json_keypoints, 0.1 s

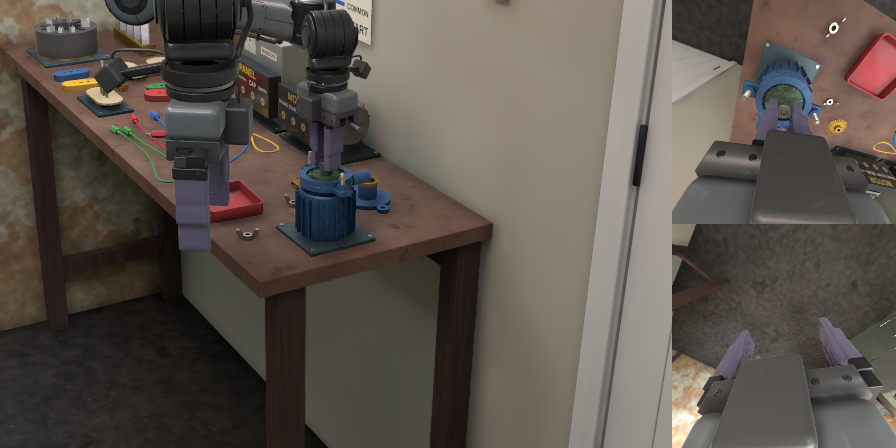R 363 -552 1175, 0 0 -100, 0 -100 0, 94. L 422 154 955, 0 0 -100, -71 70 0, 20. Base. Camera 557 -1520 1622, -6 90 -42, 100 8 1
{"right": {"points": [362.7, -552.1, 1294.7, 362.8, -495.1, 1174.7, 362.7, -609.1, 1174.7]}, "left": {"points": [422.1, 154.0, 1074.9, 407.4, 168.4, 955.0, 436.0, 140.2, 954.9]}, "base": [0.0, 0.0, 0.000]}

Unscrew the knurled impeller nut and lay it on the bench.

{"right": {"points": [362.9, -552.1, 1294.8, 362.9, -495.1, 1174.8, 362.9, -609.1, 1174.8]}, "left": {"points": [422.0, 154.0, 1074.9, 413.7, 160.5, 955.0, 429.7, 148.1, 954.9]}, "base": [0.1, -0.1, 0.000]}
